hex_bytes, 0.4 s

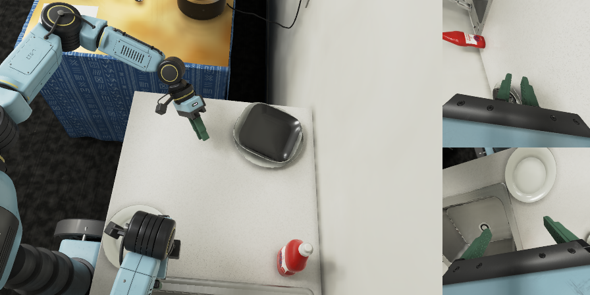R -75 804 130, 0 100 0, 7 0 100, 110. L 11 918 497, 44 67 -60, -39 75 54, 21. Camera 1924, 6 89 45, 100 -7 0

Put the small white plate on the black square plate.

800800800800800800000C1B7AE8BD80DAB1A72C51
